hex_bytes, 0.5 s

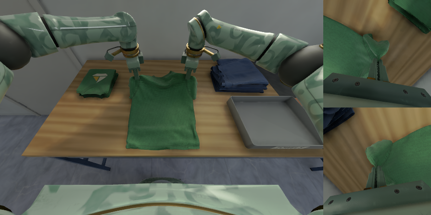R 130 353 437, 1 100 8, -25 8 -96, 3. L -124 355 437, -1 100 7, -25 -7 97, 3. Base. Head 0 55. Camera 471, 0 82 57, 100 0 0

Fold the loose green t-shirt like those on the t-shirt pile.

6CB7829C382D80F91BFBB6D08839CD7BE8056E6FC3800800800800800
